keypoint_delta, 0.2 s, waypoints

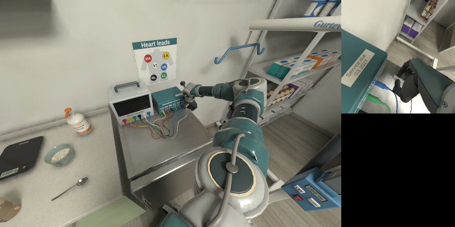R 113 584 642, -41 91 5, 83 35 44, 0, tips 18 35 106, 19 55 108, 6 45 63, -10 43 56, -22 42 51. Base. Head -53 44. Camera 1470, 0 70 71, 100 0 0

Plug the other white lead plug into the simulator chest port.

R486499525502501500502500500t502518488i504482486m500499501r500500500l501499501 B500500500
